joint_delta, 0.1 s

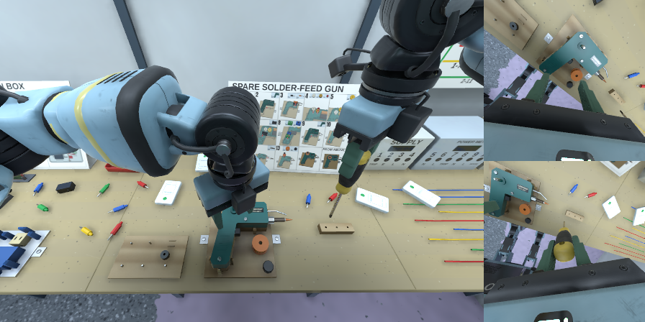R joints 147 42 -96 115 -65 99 38, 412 -190 279, -2 -9 -100, 57 -82 6, 31. L joints 124 17 -87 114 -82 93 -53, 382 15 168, -1 1 -100, 50 -87 -1, 57. Torso joints 393. Base. Head 0 45. Camera 201 0 499, 71 0 -71, 0 -100 0

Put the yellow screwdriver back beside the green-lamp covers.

R525579470522488531600469 L462441474464449476367500 B500500500 E500499
